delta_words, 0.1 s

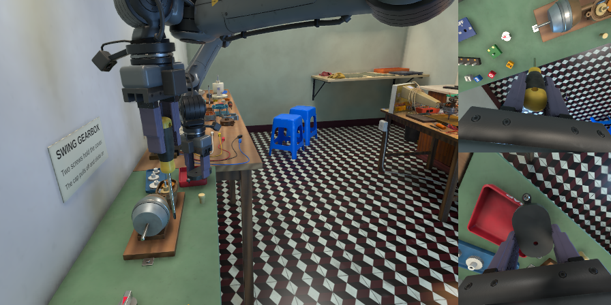R -117 365 817, 0 100 0, 81 1 -59, 54. L -113 139 437, 1 100 0, 45 0 89, 30. Base. Camera 409, -2 35 94, 100 4 0

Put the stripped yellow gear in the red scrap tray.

R left 1 down 7 close 10 L right 0 close 30 B500500500
